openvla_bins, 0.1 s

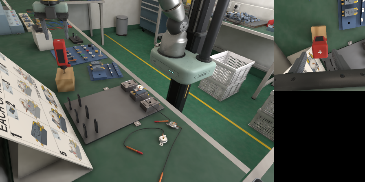R -322 -222 687, -8 80 60, 96 -10 26, 62. Base. Camera 503, 8 -80 -60

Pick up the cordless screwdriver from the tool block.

127 137 136 128 128 128 144 128 128 128
